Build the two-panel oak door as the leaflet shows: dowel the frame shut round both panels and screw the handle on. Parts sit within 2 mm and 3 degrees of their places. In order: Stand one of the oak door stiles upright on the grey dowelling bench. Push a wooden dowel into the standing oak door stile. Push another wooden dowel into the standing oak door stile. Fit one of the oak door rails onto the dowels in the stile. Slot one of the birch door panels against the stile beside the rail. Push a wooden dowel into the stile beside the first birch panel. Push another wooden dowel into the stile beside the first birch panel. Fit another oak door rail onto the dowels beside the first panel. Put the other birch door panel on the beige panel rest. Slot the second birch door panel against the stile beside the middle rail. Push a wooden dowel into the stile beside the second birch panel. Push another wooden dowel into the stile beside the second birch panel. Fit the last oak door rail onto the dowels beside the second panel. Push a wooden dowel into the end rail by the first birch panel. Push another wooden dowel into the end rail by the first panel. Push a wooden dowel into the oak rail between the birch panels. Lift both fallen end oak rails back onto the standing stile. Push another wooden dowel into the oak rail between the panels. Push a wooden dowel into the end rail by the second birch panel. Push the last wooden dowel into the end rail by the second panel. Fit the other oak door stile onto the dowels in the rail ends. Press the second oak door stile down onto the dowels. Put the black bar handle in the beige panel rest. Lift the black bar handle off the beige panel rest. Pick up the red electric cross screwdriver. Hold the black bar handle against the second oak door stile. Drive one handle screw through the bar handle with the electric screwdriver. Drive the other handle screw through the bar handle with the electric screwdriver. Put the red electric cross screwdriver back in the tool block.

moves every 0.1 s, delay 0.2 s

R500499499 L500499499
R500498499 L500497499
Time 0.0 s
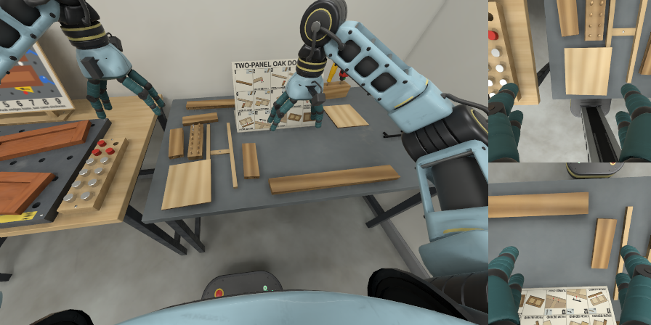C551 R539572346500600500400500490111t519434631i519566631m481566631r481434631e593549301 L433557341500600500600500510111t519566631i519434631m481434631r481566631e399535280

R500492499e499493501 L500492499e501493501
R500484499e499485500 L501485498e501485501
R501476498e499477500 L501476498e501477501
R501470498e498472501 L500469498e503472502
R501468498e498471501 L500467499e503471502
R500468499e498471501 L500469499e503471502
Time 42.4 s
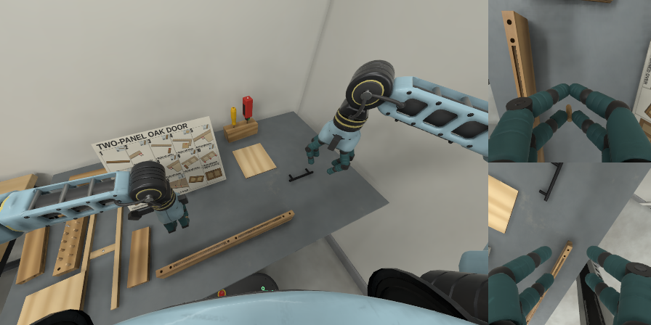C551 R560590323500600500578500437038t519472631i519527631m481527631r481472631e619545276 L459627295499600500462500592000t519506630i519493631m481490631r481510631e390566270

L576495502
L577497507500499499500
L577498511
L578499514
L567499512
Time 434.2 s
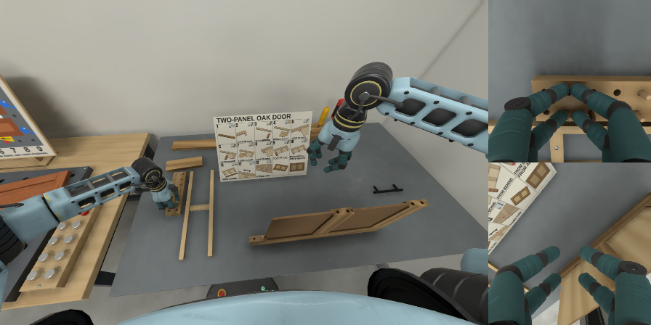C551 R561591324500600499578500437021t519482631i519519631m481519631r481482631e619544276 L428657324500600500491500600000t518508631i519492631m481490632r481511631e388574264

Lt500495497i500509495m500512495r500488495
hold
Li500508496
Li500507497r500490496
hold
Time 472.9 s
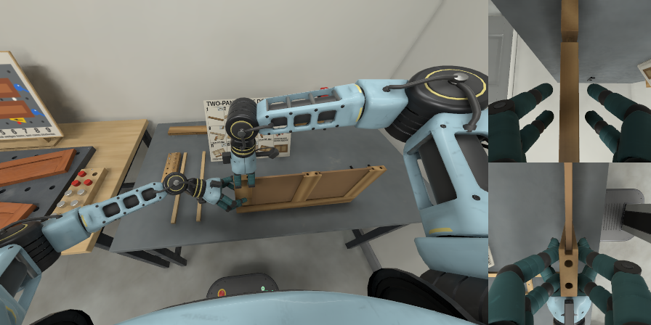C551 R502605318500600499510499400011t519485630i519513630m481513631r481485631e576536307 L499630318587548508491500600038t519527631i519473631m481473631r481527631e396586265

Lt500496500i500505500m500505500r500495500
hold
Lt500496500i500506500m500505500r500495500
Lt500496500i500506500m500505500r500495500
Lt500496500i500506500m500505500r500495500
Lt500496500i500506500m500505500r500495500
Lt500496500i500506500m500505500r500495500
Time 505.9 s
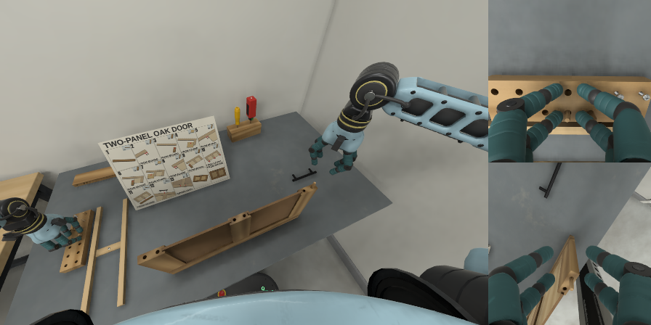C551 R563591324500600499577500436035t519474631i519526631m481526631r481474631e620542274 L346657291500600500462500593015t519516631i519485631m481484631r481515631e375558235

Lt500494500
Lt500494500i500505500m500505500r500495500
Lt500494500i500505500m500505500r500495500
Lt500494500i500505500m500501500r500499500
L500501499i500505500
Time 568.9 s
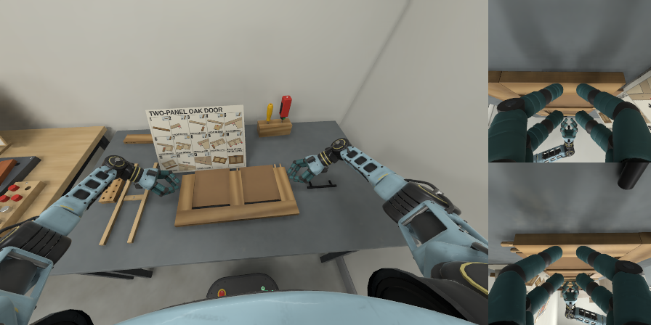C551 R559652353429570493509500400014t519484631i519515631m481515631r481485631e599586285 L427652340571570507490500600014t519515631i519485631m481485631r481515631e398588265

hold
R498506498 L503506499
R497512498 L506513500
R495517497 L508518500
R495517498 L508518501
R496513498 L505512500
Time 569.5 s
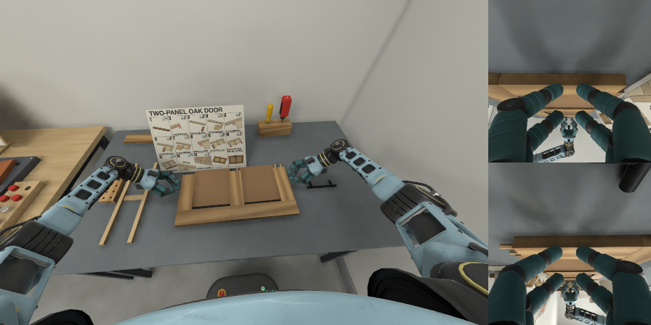C551 R558654353429570493509500400014t519484631i519515631m481515631r481485631e598587285 L428654341572570507490500600014t519515631i519485631m481485631r481515631e399588266

R499506498501500500500
L501501499
hold
R500499499
hold
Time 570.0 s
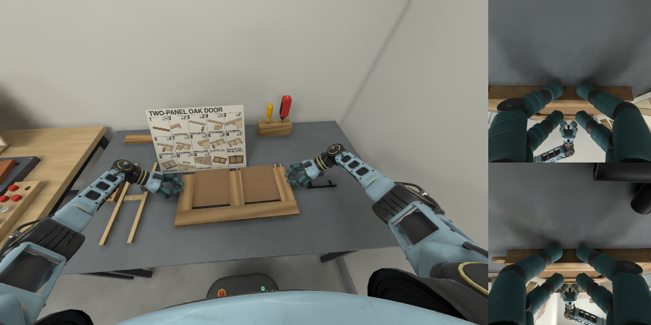C551 R557659352429570493509500400014t519484631i519515631m481515631r481485631e595589286 L430659341572569507491500600014t519515631i519485631m481485631r481515631e402590267

hold
R498500499 L502500499500501500500
R496501498500501500500 L504500499
R495501498 L505500499
R495500498 L505500499
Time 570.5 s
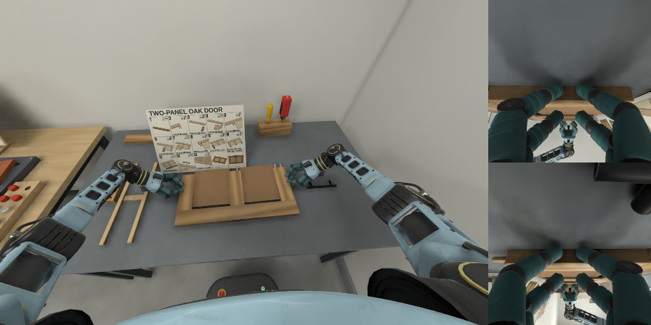C551 R557659353429570494509500400014t519484631i519515631m481515631r481485631e595589286 L430659341572570507491500600014t519515631i519485631m481485631r481515631e402590268

R495500498 L506500500
R494500499 L507500500
hold
Rt500501500
Ri500500501
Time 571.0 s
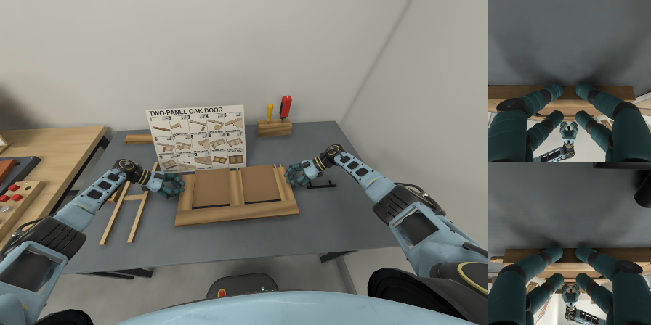C551 R556659353429570494508500400014t519485631i519515631m481515631r481485631e596589286 L431659341571570506491500600013t519515631i519485631m481485631r481515631e402590268

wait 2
R494500498 L507500499t499501500
Ri500500501
R493498498501500502500 L508498499501500499500t499501501
R493496497502500502500 L508496498503501499500i500500501
R494494497503500502500 L508494498504501499500t499501501
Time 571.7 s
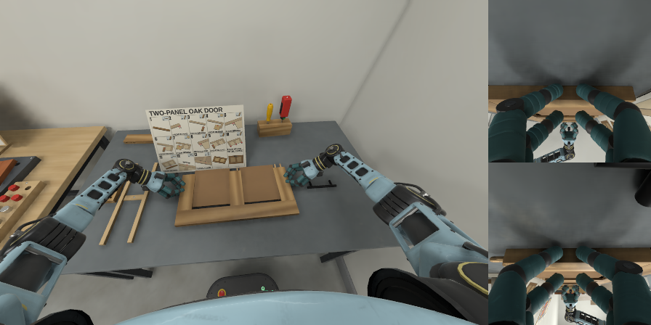C551 R556659353429571494509500400014t519485631i519515631m481515631r481485631e596589285 L431659341571571506491500600014t519515631i519485631m481485631r481515631e402590268

R494493497504500502500 L508492498504501498500
R493492496505500502500 L507492497505500498500i500500501
R493491496505500502500 L507491497505500498500
R493491496504500503500t499500501i500502502 L507491497505500499500
R493492497504500503500 L507492497504501499500i500499501
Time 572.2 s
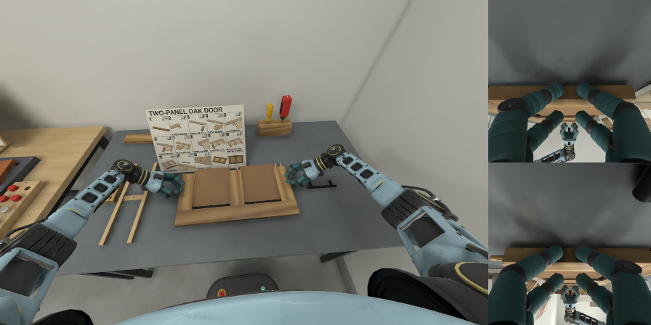C551 R556657352430571498509505401013t519485631i519514631m481515631r481485631e599589282 L431657340570571510491495599013t519516631i519486631m481485631r481515631e399590264

L507494498503501498500
Li500498501
Rt499499500
R493498498
Ri500503501
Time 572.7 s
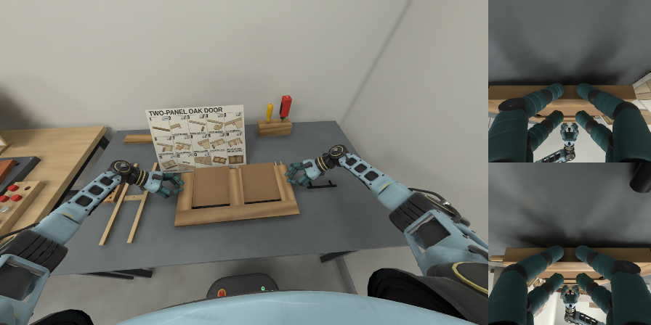C551 R556656351429570501509510401012t519486632i519514631m481515631r481485631e602589280 L431656340570571513491491599013t519515631i519486631m481485631r481515631e396590261

Lt498500500i500498501
L508497499501500498500
R493496497502500502500 L508496499502500498500
R494495497503500502500 L508495498503500498500i500498501
R493493496504500502500i500504501 L508493497504501499500
R493492496504500503500t500498499 L507492497505501499500i500497501
R494491495505500503500 L507491496506501499500
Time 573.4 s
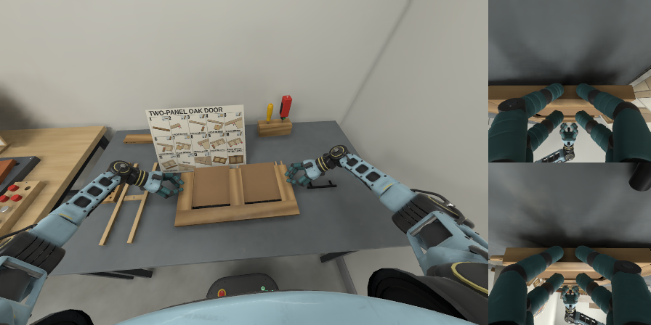C551 R556655351429571502509512401012t519485631i519514631m481515631r481485631e603588279 L431655340570570514491489599013t519515631i519485631m481485631r481515631e396590260

R494490495506499503500 L507490496507501498500
R494489495507500503500i500502501m500499500r500501500 L507490495507501498500
R494489494507500503500t500505499i500493498m500493498r500507498 L507489495507501498500
R494489494507500503500t500510497i500485494m500485494r500515494 L507489495507500499500
R494489494507500503500t500514495i500477490m500479490r500521490e506502490 L508489495507500499500
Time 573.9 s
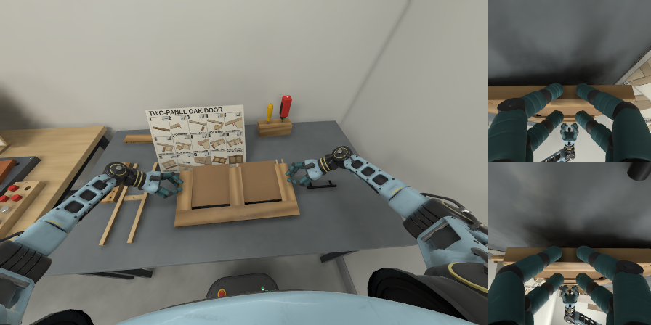C551 R556652350428569507509520402015t519484630i519516631m481515631r481485631e607587275 L431652339569570520492481598013t518515631i519485631m481485631r481515631e393589256

R494489494507500502500t500509497i500484494m500486494r500513494 L507490494507501499500
R495490493506500502500t499502500i500496499m500495498r500505498 L507489494507501499500t499502500
R495489493506499502500t499499501i500501501m500499500r500501500 L507489494507501499500i500499500
R495489493507499502500t499498502i500504502m500501501r500499501 L507489494508501499500
R495490493507499502500t499497502i500505503m500503501r500497501 L507490494508501499500t499503501
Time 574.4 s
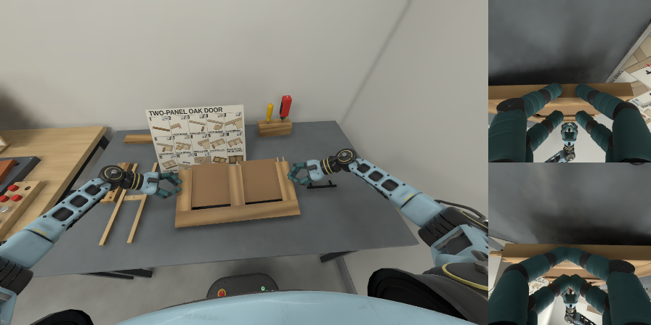C551 R556648348428567515508530405000t519492628i519504627m481506628r481494628e612586269 L432648337568568527492470595014t518514630i519484631m481485631r481515631e388587249

R495490493507499503500t499496502i500506503m500503501r500496501 L506490494507501499500i500501500
R495490492507499503500t499495502i500507503m500504501r500496501 L506489493507501499500
R494491492507499502500t499495502 L506489493507501499500t499503502
R495490492507499502500i500507503m500503501r500497501 L507490493507501499500
R495491492507499502500t499495502i500507503m500503501 L507490493507501499500t499504502
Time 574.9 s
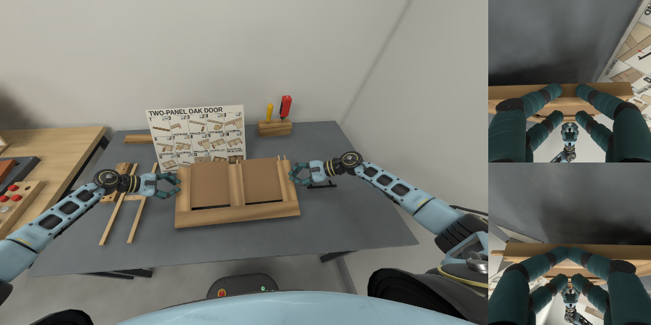C551 R556644347427565522508540408000t519492629i519506628m481511629r481489630e616583264 L432644335567566534493461592014t518514630i519484631m481485631r481515631e385584244

R495491491507499502500t499494502i500507503r500498501 L507491493507501499500i500501500
R494491491507499502500i500507503 L507491493507501499500
R494491491507499502500i500507503 L507491493507501499500i500501500
R494491491507499503500r500499500 L507491493508501499500
R494491491506498503500 L507491492508501499500i500501500
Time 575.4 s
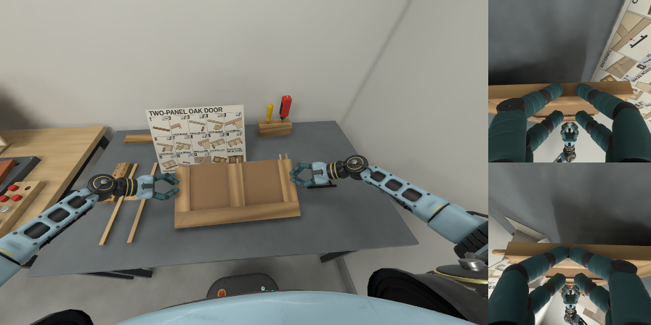C551 R556641344427562528507549413000t519491629i519507628m481513630r481487631e619580260 L432641333567563540493452587014t519514631i519484631m481485631r481515631e383582239

R494492491506498502500 L507491492507501499500
R494492491507499502500i500507503 L507491492507501499500t498504501
R494492491507499502500 L507491492507502499500
R495492490507499502500 L507491492507502499500
R495492490507498502500 L508492491507502499500
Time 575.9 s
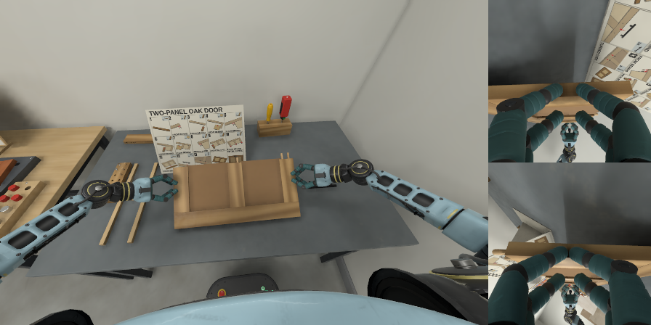C551 R557638342426559534507556418000t519491629i519507628m481513630r481486631e622578257 L433638331566559546493444583014t519515631i519485631m481485631r481515631e381579235

R495493490507498502500 L507492491507501499500i500501500
R495493490507498503500m500501500 L507492491507501499500
R495493490507499503500 L507492491507501499500t498504501
R495493490507499502500 L508492491508502499500
R495493489506499502500 L508492491508502499500
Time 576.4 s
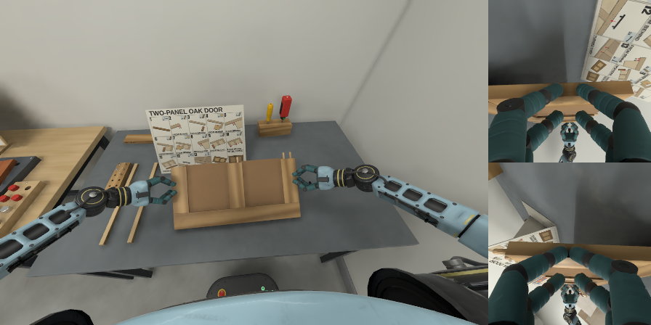C551 R557635339425554539507564424001t519490629i519508628m481514630r481486631e624574253 L433635328566555551493436577014t519515631i519485631m481485631r481515631e379576231

R495494489506498502500 L507493491508502499500
R495494489507498502500 L508493491507502499500
R495494489507498502500 L508493490507501499500
R495494488507499502500 L508493490507501500500
R494494488507499502500 L508493489507502500500i500501501
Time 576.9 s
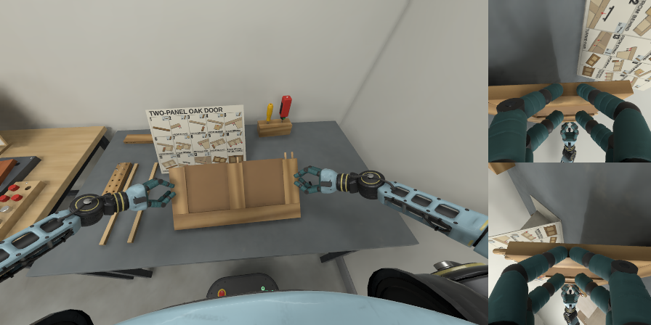C551 R557633336425550544506572430001t519490629i519508628m481514630r481486631e626571249 L433633325565550557494429570014t519515631i519485631m481485631r481515631e378573227

R495494488507498502500 L508493490508502499500t498504502
R495494488507498503500 L508494490508502499500
R495494487507498503500 L508494489508502499500
R494495487507498502500 L508494489507502499500
R494495487507498502500 L508494489507502499500
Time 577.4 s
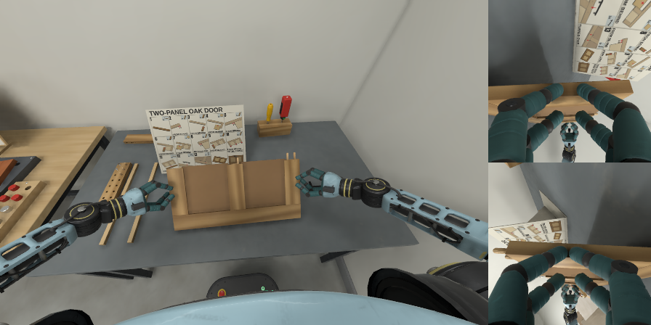C551 R558631333425544549505578438001t519490629i519508628m481514630r481486631e626571244 L433631322565545562495422562014t519515631i519485631m481485631r481515631e378572222

R494495487507498502500 L508494489507503499500
R494495487506498502500 L508494489508503500500t498503501
R494495487506498502500 L508494488508502500500
R494495487507498502500 L508495488508502500500
R494496487507497502500 L508495489507502499500
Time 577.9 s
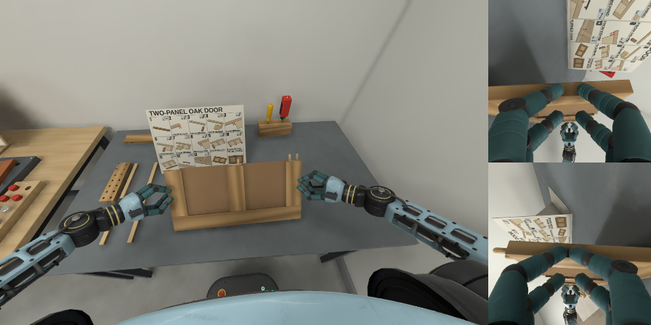C551 R558629329425538553504584446001t519490629i519507628m481514630r481486631e625574236 L434629318564539566496416554014t519516632i519486631m481485631r481515631e380574216

R494496488507497502500 L508496489507503499500t498502500i500499500
R494497488507497502500 L508496489507502500500
R494497488507498502500 L508496489507502500500
R494497487507498501500 L508496489507502500500
R495497487506498501500 L508496489507503500500
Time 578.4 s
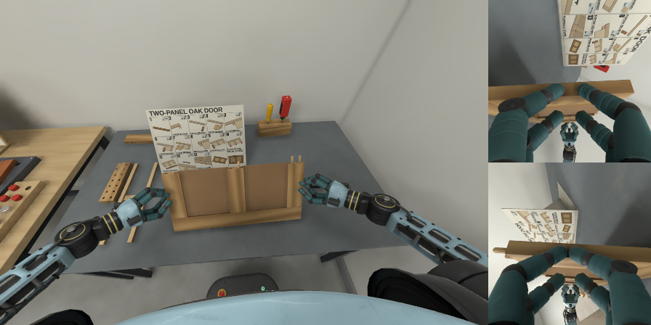C551 R558627325424531557504590456001t519490629i519507628m481514630r481486631e621580227 L434628314564533570496411545014t519516631i519486631m481485631r481515631e385579206

R495497488506498501500 L508497490507503500500i500498500
R494498490505498502500 L508498491506502500500t498501501
R494498491504498501500 L507498492505502500500i500498501
R494499492503498501500 L507498493504502500500t499498500i500503500m500504499r500497499
R494499494503498501500 Lt500495498i500508497m500509497r500492497
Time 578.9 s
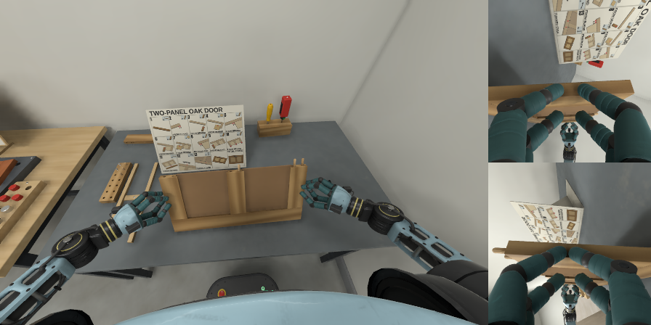C551 R558626322424526559503593463001t519489629i519507628m481514630r481486631e618583221 L434626311564527572497407537014t519516631i519486630m481485631r481515631e390583200

Lt500494498i500509497m500510497r500490497
Lm500506498r500494498
L506498499501502499500i500505498m500501499
Lt500500501i500502500m500498501r500502501
Li500500501m500497501r500503501
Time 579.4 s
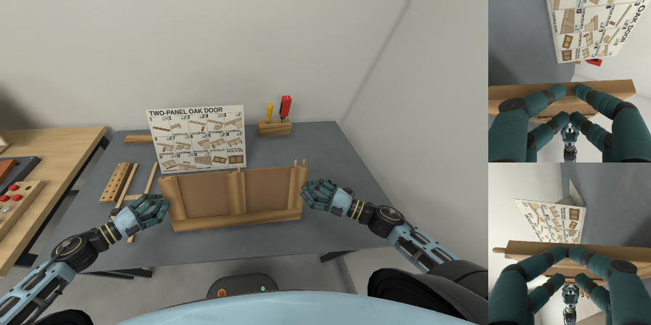C551 R558626321424524560503594466001t519489629i519507628m481514630r481486631e616584219 L435627310564526573498406535006t519511629i519489629m481493629r481507628e391584199

R494499497 Lt499502501i500499501m500496501r500504501
R494499496e502498502 L506498497501502499500t499503501i500498501m500496501r500504501
R494499494502498501500 L506498496502502500500r500503501
R494499493503498501500 L506498494504502500500m500498501r500503501
R494499491504498501500 L506498493505502500500i500497502m500498501
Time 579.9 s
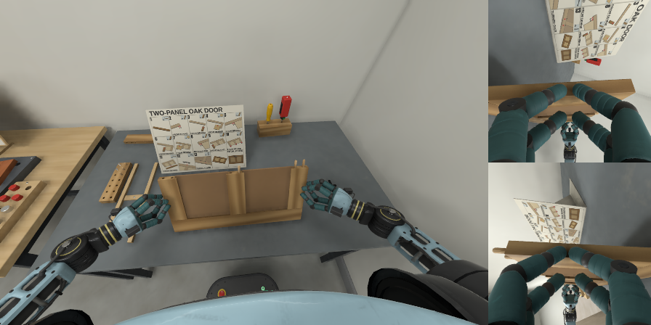C551 R558626321424524560503594466001t519489629i519507628m481514630r481486631e616584219 L435626309564525573498406534005t519511629i519489629m481489630r481511629e392584199

R495498490505498501500 L506498491506502499500
R495499488507498501500 L507498490507501500500
R495499487508498501500 L507498489508501500500t499504501
R495499487508498501500 L507498488508501500500
R495499487508498501500 L507498488508502500500
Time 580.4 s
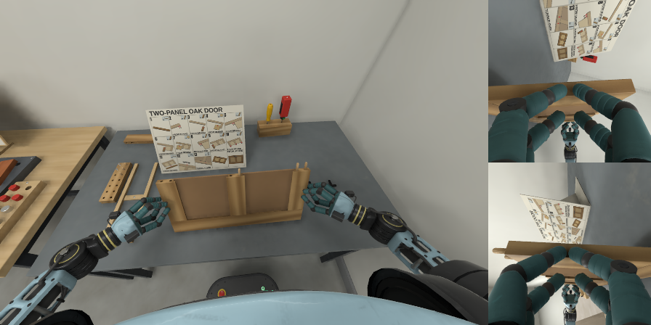C551 R559626318424519562502596473001t519489629i519507628m481514630r481486631e613586215 L435626306564520574499404527005t519511629i519489629m481487631r481513630e396587195

R495500487507498501500 L507498489508502500500
R495500488507498501500 L507499489508502500500m500499500
R495500488508497501500 L507499489508502500500
R495501488508498501500 L507500489508502500500
R494501488508498501500 L507500489509502500500t500502501i500497501m500501499
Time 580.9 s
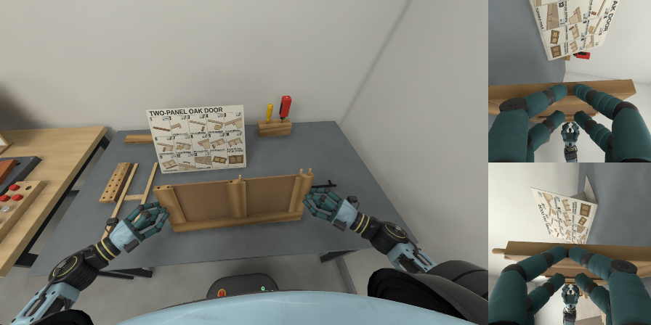C551 R559625313423510564501599486001t519489629i519507628m481514630r481486631e606590208 L436625301563512576500401515005t519511629i519490629m481486631r481513630e405591189

R494501488508498501500 L507500489509502500500i500498501m500502499r500498500
R494501488508498501500 L507500490508502500500t499501501i500499501m500503499
R494502488507498501500 L507500490508502500500t499500501i500500501m500503499r500497499
R494502489507498500500 L507501490508502500500
R494502490506497500500 L507501491507502500500t499501501i500499501m500501500r500499500
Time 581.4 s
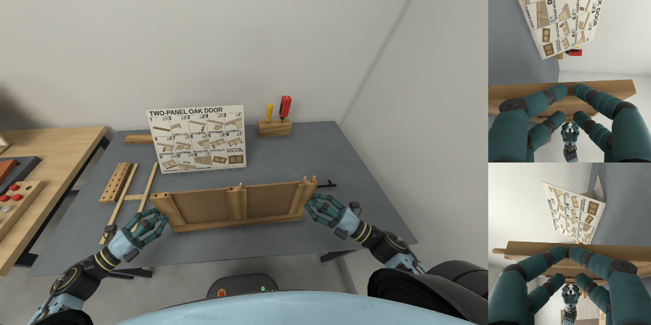C551 R559625308423501564500600497001t519489629i519507628m481514630r481486631e599593203 L436626297563503577501400504005t519511629i519490629m481488630r481512630e413593185

R494502492506497500500 L507501493506502500500t499502501m500499501r500501500
R494502494 L507501495505502501500i500498501m500498501r500502501
R494501496503498500500 L507501497t500503501
R494501497502498500500 L506500499502502500500i500497501
L506500500m500498500r500502500
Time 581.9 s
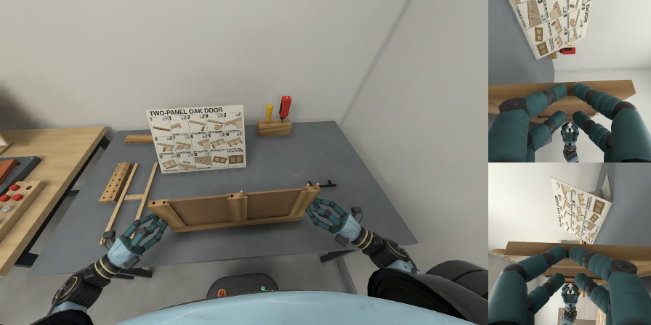C551 R560626305423496564499600505001t519489629i519507628m481514630r481486631e596594202 L436626293563497577502400495005t519511629i519489629m481488630r481512630e417595184

Li500497502
Lr500501500
hold
Lt499502501i500498501m500501500r500499500
Lt499501501m500502500r500498500
R495500500 L505499501i500499501
R496500500 L504499501i500498501
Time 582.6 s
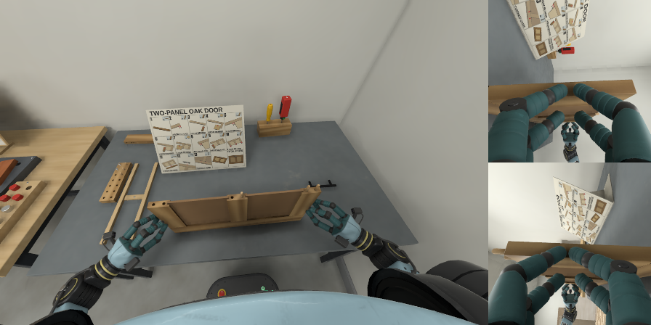C551 R560626304423495564499600506001t519489629i519507628m481514630r481486631e596594201 L436626293563497577502400494005t519511629i519490629m481487630r481513630e418595184

L503499501t499502501
R497500500 L502500501i500497501m500499500r500501500
R498500500 L501500501t499503501
R499500500 L500500500
R500500501 Lr500501500
L499499500i500498501m500499500
R501499501 L498499500i500498501
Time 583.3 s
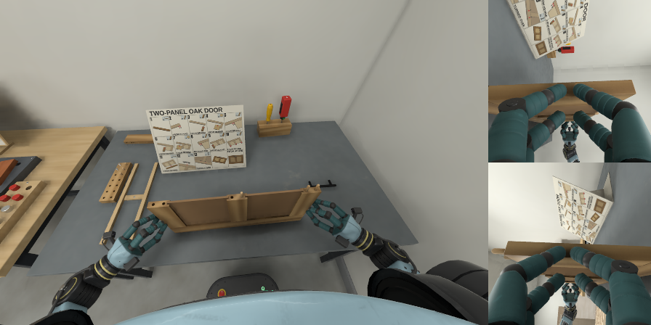C551 R560626304423496563499600506004t519488630i519509629m481514630r481486631e596594202 L436626293564496577501400494006t519511630i519488629m481487630r481513630e417595184

R503499501 L496499500t500502501r500501500
R508500501 L491500499t500503501i500498501m500498501r500502501
R512500501t500499501i500502501m500501501r500498501 L487500499t500502501
R515500502 L485500499
R513500501 L487500499
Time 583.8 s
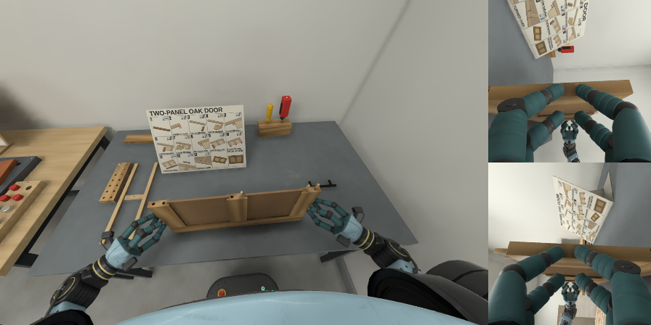C551 R561626304422496562499600506011t518486631i519513631m481514630r481486631e597594202 L435626293565496576501400494012t518514631i519486630m481486630r481514631e417595185

R508500501i500501500
hold
hold
hold
hold
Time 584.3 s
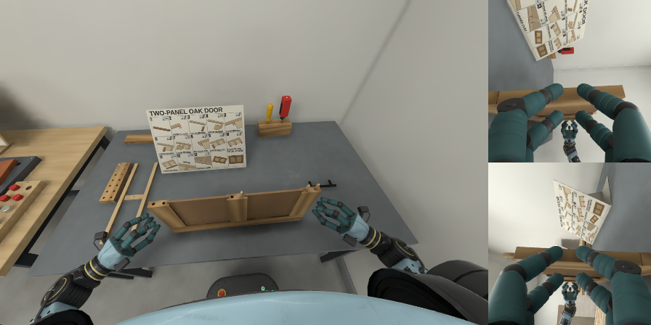C551 R566626305422496562499600506013t518485632i519515631m481515631r481485631e598594203 L430626292565496576501400494014t518516631i519485631m481485631r481515631e415595185

hold
R499500501 L500501501
R499501502 L500501502
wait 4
R513503513492500499500t500489500i500511500m500511500r500489500e517495512 L485504510493500499500
R524508527484500498500e531490525 L471508521484500499500
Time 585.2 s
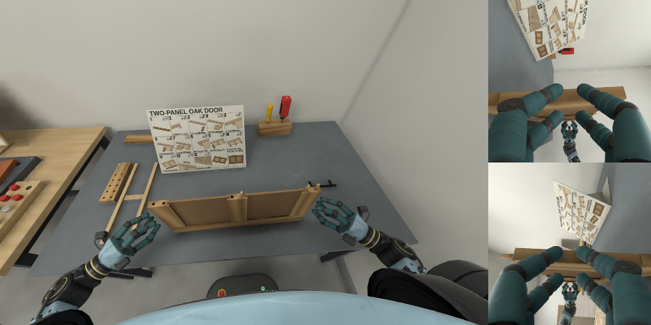C551 R566626305422496562499600506014t518485632i519515631m481515631r481485631e598594204 L430626293565496576501400494014t518516631i519485631m481485631r481515631e415595185

R528513544473500497500 L464513537473500498500
R522517555466500497500 L467516550465500497500e433476546
R516519563460500496500 L472518558460500496500e428468563
R511519565458501495500 L476519562458500496500e433461577
R510514562460501494500 L478515558460499497500e448463579
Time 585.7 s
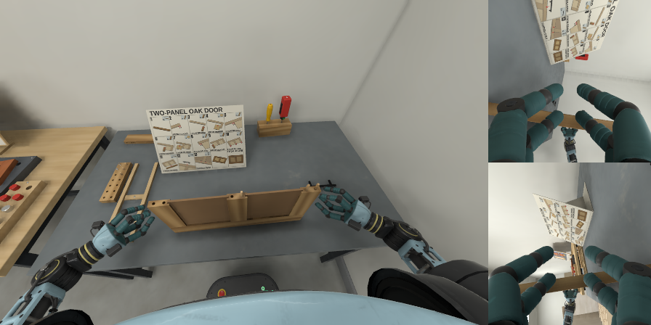C551 R574631320421516559501597475035t518474632i519526631m481526631r481474632e615588222 L420631306566517573498403525014t518516631i519485631m481485631r481515631e394589200

R509509557463502494500e516473578 L479510553462499498500e467472575
R509504553464502494500e501487570 L481504549464498499500e484486570
R506498552464502494500e487501569 L484497550463498499500
R502493553463501493500 L487493552462499499500
R498488555462500492500 L490488555461500500500
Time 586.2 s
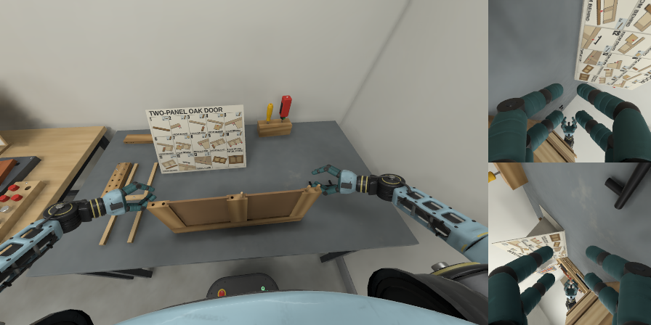C551 R576637341422546543505572431036t518474632i519526631m481526631r481474632e622580248 L413637326569547556494428569014t518516631i519485631m481485631r481515631e381581225

R495481554463499489500 L494481554462501503500
R493468544470496484500 L498467544468503510500
R493454529479493478500 L500453529476507518500
R496438509491488471500 L502438510486512527500
R497428495500484466500 L503428495494516533500
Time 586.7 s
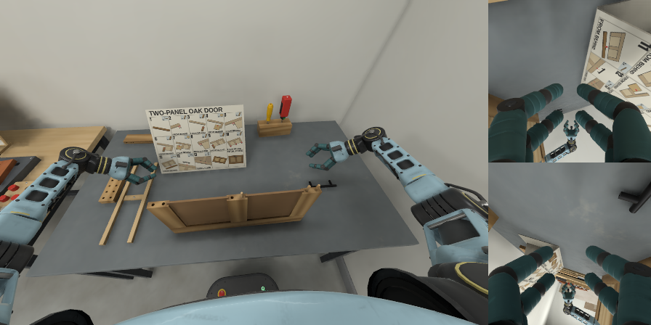C551 R577633362428569511512527404036t518474632i519526631m481526631r481474631e607580281 L409633347568569523495473596014t518516631i519485631m481485631r481515631e390581260

R498422486506480463500 L505422487498519537500
R498421483508478463500 L506421484500521538500
R497422483508478463500 L506421485500522538500
R497428485507479465500e495463511 L506428486500520535500e504461514
R497450489505485476500e495472509 L505449490500514524500e504471509
